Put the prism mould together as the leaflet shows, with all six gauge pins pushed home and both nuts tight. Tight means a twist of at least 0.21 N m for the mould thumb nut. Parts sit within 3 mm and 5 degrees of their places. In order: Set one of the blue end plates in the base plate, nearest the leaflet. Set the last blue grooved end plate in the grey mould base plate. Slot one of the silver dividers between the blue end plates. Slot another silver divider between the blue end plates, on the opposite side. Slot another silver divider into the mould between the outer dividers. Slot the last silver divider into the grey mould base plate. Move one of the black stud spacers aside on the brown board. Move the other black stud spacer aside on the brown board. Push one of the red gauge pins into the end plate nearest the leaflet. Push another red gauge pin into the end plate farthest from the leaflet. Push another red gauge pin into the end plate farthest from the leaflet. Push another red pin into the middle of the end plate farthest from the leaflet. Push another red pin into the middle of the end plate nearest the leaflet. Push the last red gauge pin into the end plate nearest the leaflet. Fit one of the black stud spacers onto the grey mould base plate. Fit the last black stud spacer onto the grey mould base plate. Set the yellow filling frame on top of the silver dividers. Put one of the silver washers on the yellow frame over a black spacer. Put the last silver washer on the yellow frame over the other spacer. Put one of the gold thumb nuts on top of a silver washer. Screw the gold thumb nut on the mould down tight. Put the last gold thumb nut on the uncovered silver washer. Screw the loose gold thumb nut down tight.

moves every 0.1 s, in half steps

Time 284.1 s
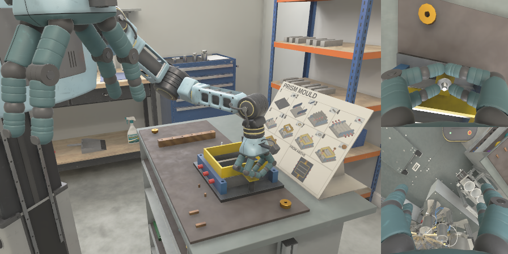C521 R471520322500600500546500589112t519434631i519566631m481566631r481434631e399471296 L544616438506599490414500449000t518507609i519493608m481486609r481514609e482553487

L502520497
L502518497
hold
hold
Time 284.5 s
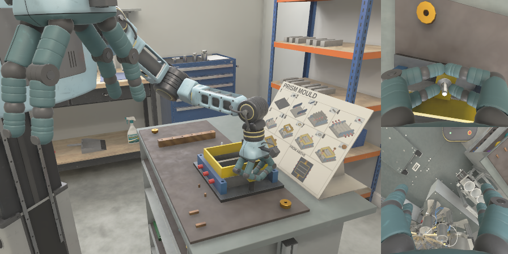C521 R471520322500600500546500589112t519434631i519566631m481566631r481434631e399471296 L545619438506599490414500449000t518507609i519493608m481486609r481514609e481554486

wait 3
L501506498
hold
hold
Lt500501500i500500499
L502502497t500506500i500495500m500499499r500501499
L502492497t500511501i500488501m500493500r500507500
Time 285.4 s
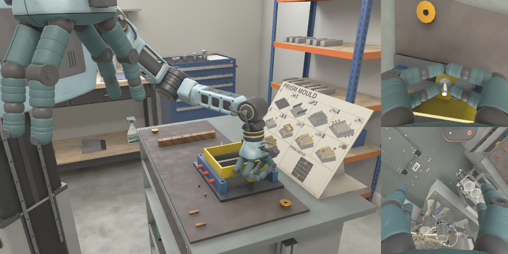C521 R471520322500600500546500589112t519434631i519566631m481566631r481434631e399471296 L544619439506599490414500449004t518510609i519490608m481486609r481514608e481554486

L502480497t500514500i500485501m500491500r500509500
L502462497t500511500
L502454497
L502462497
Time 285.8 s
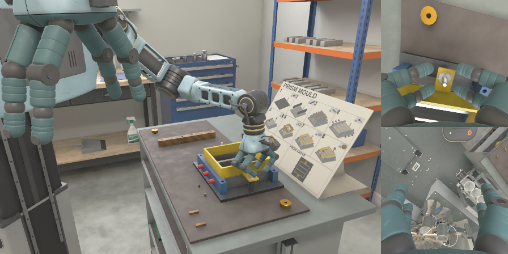C521 R471520322500600500546500589112t519434631i519566631m481566631r481434631e399471296 L545613439507599490414501449029t518523609i519478609m481477609r481522609e482553488

L502478497
hold
hold
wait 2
Lt500501503i500498503m500498503r500502503
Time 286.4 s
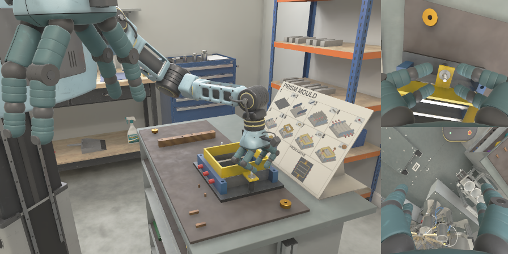C521 R471520322500600500546500589112t519434631i519566631m481566631r481434631e399471296 L545611438506599490414500449030t518523609i519477609m481477609r481523609e482552489

Lt500510513i500489513m500489513r500511513
Lt500524520i500474521m500474521r500527521
Lt500536518i500466519m500466519r500534519
Lt500531509i500469510m500469510r500531510
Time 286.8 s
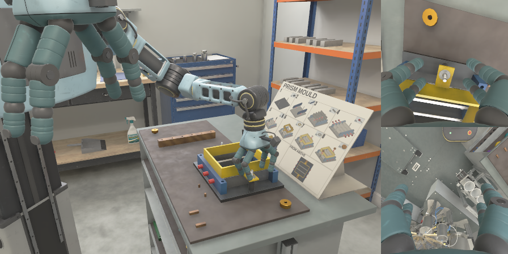C521 R471520322500600500546500589112t519434631i519566631m481566631r481434631e399471296 L545611438506599490414500449077t519548630i519454629m481455629r481546629e483552489

Li500483503m500482503r500517503
Li500490499m500490499r500510499
hold
Lm500497500r500503500
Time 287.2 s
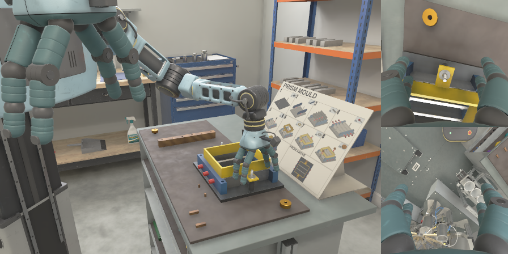C521 R471520322500600500546500589112t519434631i519566631m481566631r481434631e399471296 L545611438506599490414500449112t519566631i519436632m481436631r481564631e483552489

L500492500499498502500t500488500i500511500m500512500r500488500e490498517
L498470503499494502500e490492524
L485452521500480504500t500490500i500511500r500489500e479486546
L465446549499454506500t500490499i500510499m500510499r500490499e460478572
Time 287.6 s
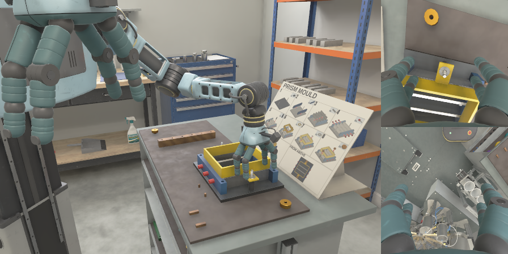C521 R471520322500600500546500589112t519434631i519566631m481566631r481434631e399471296 L544607440506599489416499446092t519554632i519445632m481446631r481554631e482551490

L442456579499428509500t500490500i500510500m500511500r500489500e437472595
L427474603498408511500t500490500i500511500m500512500r500489500e413470606
L417490616499398513500t500489500i500511500m500512500r500488500e396470605
L414498621499392513500t500489500i500511500m500512500r500488500e379478590
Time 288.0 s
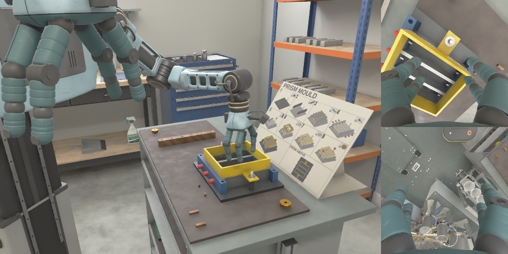C521 R471520322500600500546500589112t519434631i519566631m481566631r481434631e399471296 L533601454506599490447495416068t519541632i519457631m481459631r481542631e471548504

L413500623499390513500t500489500i500511500m500512500r500488500e365488570
L414502625501388514500t500488500i500512500m500512500r500488500e356498547
L412502627502388513500t500488500i500512500m500512500r500488500e349506527
L411504629502388513500t500488500i500512500m500512500r500488500e349510508
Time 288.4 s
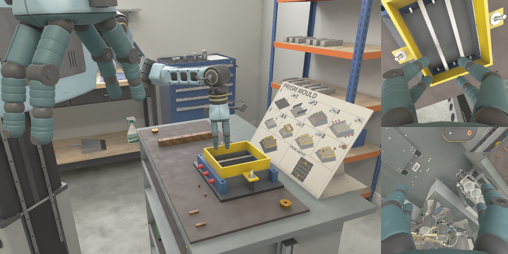C521 R471520322500600500546500589112t519434631i519566631m481566631r481434631e399471296 L520601474505599491504490401040t519527632i519471632m481472631r481528631e451548512

L411504629502388513500t500494500i500508500m500505500r500494500e352512493
L411504629502386513500t500496500i500506500m500505500r500494500e362510481
L410502628503386511500t500497499i500504499m500504499r500496499e372506471
L410502628504386512500t500493497i500508497m500509497r500491497e387504463
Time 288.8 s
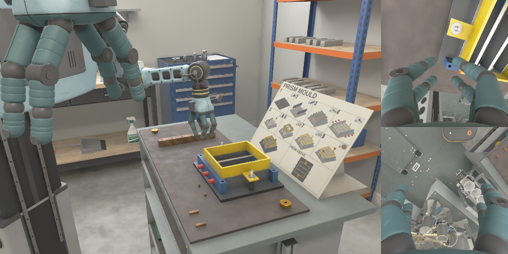C521 R471520322500600500546500589112t519434631i519566631m481566631r481434631e399471296 L506601494504600492561491421024t519519631i519479631m481480631r481520631e430550510

L408502627503388511500t500499500i500502500m500501500r500499500e399504459
L408504627503388511500m500499501e416504458
L409504625504388509500t500503501e431504460
L409504625504388509500e445504464
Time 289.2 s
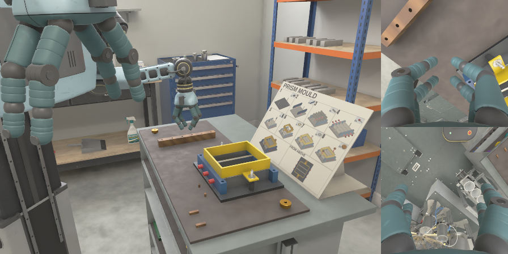C521 R471520322500600500546500589112t519434631i519566631m481566631r481434631e399471296 L492601515503600495596495471020t519518631i519482631m481482631r481518631e415551503

L409502625502388508500e461504469
L407504624502386508500e472504476
L407502624503386507500e484504483
L407502624503386507500e495504492
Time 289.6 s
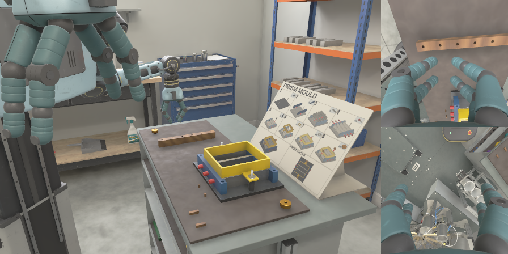C521 R471520322500600500546500589112t519434631i519566631m481566631r481434631e399471296 L479601532502600496597499524021t519519631i519481631m481481631r481518631e410552498

L409502625503388507500e505502503
L409502625503388507500e515498514
L411510621504388505500e524496522
L413524618504390505500e533496527
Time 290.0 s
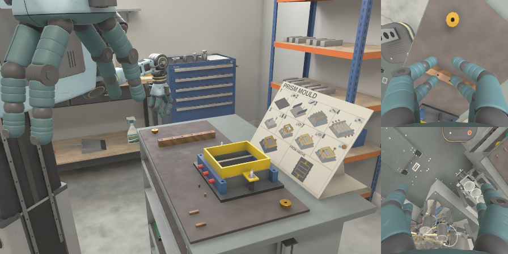C521 R471520322500600500546500589112t519434631i519566631m481566631r481434631e399471296 L463601555501600498560501580021t519519631i519481631m481481631r481518631e411553498

L426556598505408503500
L447594566505436503500
L470612533503464502500
L487604510
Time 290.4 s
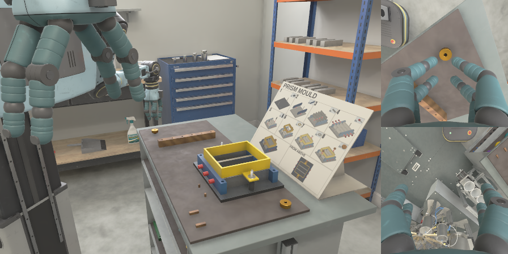C521 R471520322500600500546500589112t519434631i519566631m481566631r481434631e399471296 L453612569501600499522501598021t519519631i519481631m481481631r481518631e415554500

L494576499
L499544494
hold
hold
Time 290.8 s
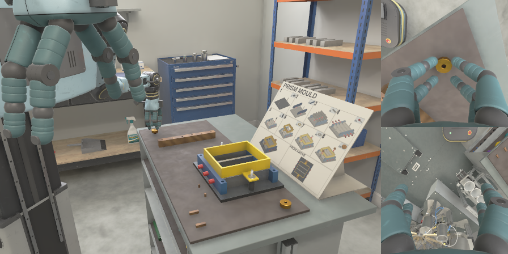C521 R471520322500600500546500589112t519434631i519566631m481566631r481434631e399471296 L453622569500600499520501598021t519519631i519481631m481481631r481518631e417555500

hold
L500500496502500501500
L500502496
L500508496
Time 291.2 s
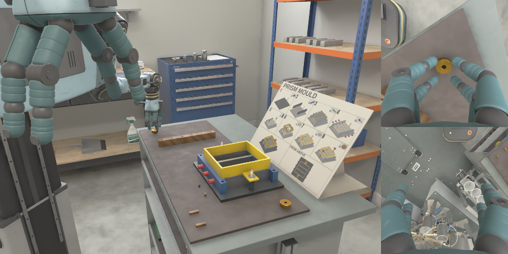C521 R471520322500600500546500589112t519434631i519566631m481566631r481434631e399471296 L453622569500600500520500598021t519519631i519481631m481481631r481518631e417555500

L501518494
L501524494
L501528494
hold
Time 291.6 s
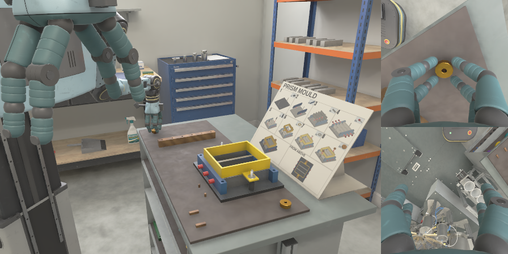C521 R471520322500600500546500589112t519434631i519566631m481566631r481434631e399471296 L453625569500600500520500598021t519519631i519481631m481481631r481518631e418556500

hold
L499504494
hold
hold
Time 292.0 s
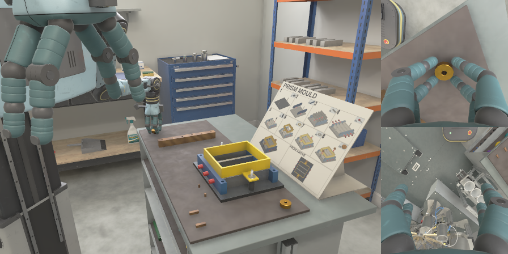C521 R471520322500600500546500589112t519434631i519566631m481566631r481434631e399471296 L453627569500600500520500598021t519519631i519481631m481481631r481518631e419556500

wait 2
L501498494
L501496494e517498510
L501494494
L500496496
hold
